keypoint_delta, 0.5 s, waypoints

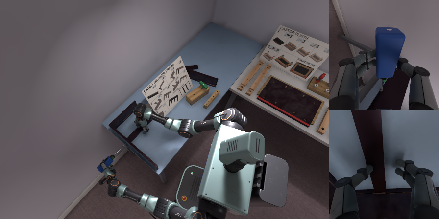R -224 1222 518, -11 99 -13, 77 0 -64, 51, tips 0 -34 145, 12 34 147, -12 33 147. L -455 1245 271, -47 53 70, -42 -84 35, 35, tips 0 29 146, 12 -23 144, -12 -23 144. Base. Camera 1253, -4 87 48, 100 4 0

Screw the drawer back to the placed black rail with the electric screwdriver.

R501533503513506490520493485t500498504i500501500m500500500 L508502512506513495494487505t500459481i500532484m500533484 B500500500
